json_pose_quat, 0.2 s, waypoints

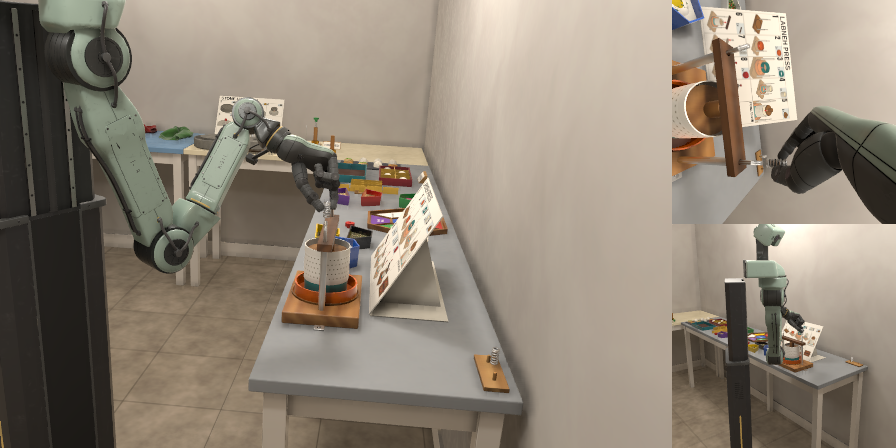R 341 396 288, 59 -29 -75, 52 85 9, 3, tips 20 40 149, 22 71 150, 8 54 75, -13 52 68. Base. Camera 1039 -694 632, -50 82 -29, 84 54 5
{"arm": {"position": [0.341, 0.396, 0.288], "rotation": [0.346, 0.269, 0.897, -0.055], "gripper": 0.003, "thumb": [0.020, 0.040, 0.149], "index": [0.022, 0.071, 0.150], "middle": [0.008, 0.054, 0.075], "ring": [-0.013, 0.052, 0.068]}, "base": [0.000, 0.000, 0.000]}

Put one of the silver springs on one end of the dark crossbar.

{"arm": {"position": [0.342, 0.396, 0.287], "gripper": 0.000, "thumb": [0.022, 0.050, 0.146], "index": [0.023, 0.061, 0.147], "middle": [0.008, 0.054, 0.076]}}
